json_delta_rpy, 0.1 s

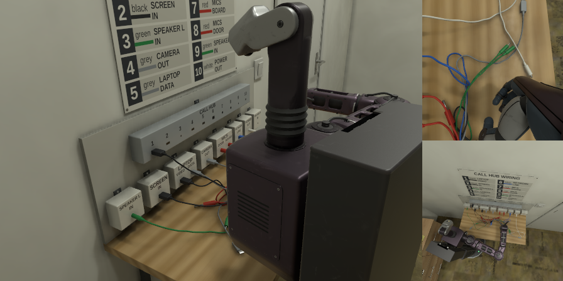R 376 -384 963, 47 63 -62, -25 -58 -77, 14, tips 14 21 90, 14 57 91, 5 37 62, -8 34 56, -18 33 50. Base. Camera -235 408 1422, 69 -60 -40, -67 -74 -5

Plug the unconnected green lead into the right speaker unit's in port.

{"arm": {"position": {"x": -11.7, "y": -16.5, "z": -5.1}, "rotation": {"roll": -1.7, "pitch": 2.7, "yaw": -5.2}}}
